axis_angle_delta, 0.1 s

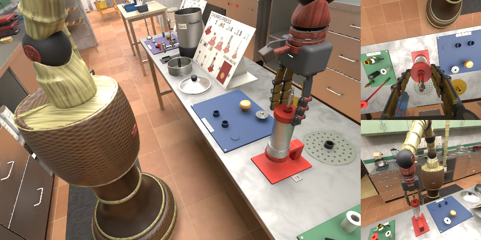R 716 -174 228, 0 0 -100, -29 96 0, 58. Base. Camera 518 -596 584, -14 75 -65, 99 6 -14

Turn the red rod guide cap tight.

position: 0.0 0.1 0.0; rotation: 0.00 0.01 -1.00 11.0; gripper: 4.7
base: 0.0 0.0 0.0
